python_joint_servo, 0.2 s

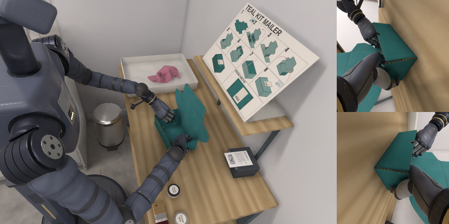R joints 29 22 -49 85 49 -37 -77, 583 -24 28, 70 5 -71, -10 99 -3, 3, tips 9 36 122, 17 54 122, 5 55 125, -12 55 121, -28 55 109. L joints 11 36 -30 102 44 -39 -70, 547 181 44, 69 13 -71, -15 99 4, 33, tips 15 -22 124, 21 -74 126, 4 -66 127, -13 -63 122, -28 -66 109. Torso joints 782. Base. Camera 258 -550 920, 24 64 -73, 96 -27 9
right.servo_j([0.501, 0.384, -0.855, 1.488, 0.860, -0.648, -1.352])
right.gripper.move(0.003)
right.move_thumb(0.009, 0.036, 0.122)
right.move_index(0.017, 0.054, 0.122)
right.move_middle(0.005, 0.055, 0.125)
right.move_ring(-0.012, 0.055, 0.121)
right.move_little(-0.028, 0.055, 0.109)
left.servo_j([0.189, 0.629, -0.525, 1.783, 0.768, -0.678, -1.219])
left.gripper.move(0.033)
left.move_thumb(0.015, -0.022, 0.124)
left.move_index(0.021, -0.074, 0.126)
left.move_middle(0.004, -0.066, 0.127)
left.move_ring(-0.013, -0.063, 0.122)
left.move_little(-0.028, -0.066, 0.109)
torso.move(0.782)
base.move(0.000, 0.000, 0.000)

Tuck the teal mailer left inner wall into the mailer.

right.servo_j([0.493, 0.381, -0.868, 1.451, 0.878, -0.613, -1.390])
right.gripper.move(0.000)
right.move_thumb(0.020, 0.075, 0.100)
right.move_index(0.020, 0.039, 0.115)
right.move_middle(0.005, 0.043, 0.119)
right.move_ring(-0.012, 0.051, 0.119)
right.move_little(-0.028, 0.053, 0.109)
left.servo_j([0.194, 0.638, -0.525, 1.773, 0.793, -0.668, -1.231])
left.gripper.move(0.000)
left.move_thumb(0.018, -0.057, 0.111)
left.move_index(0.020, -0.054, 0.120)
left.move_middle(0.005, -0.057, 0.121)
left.move_ring(-0.013, -0.064, 0.122)
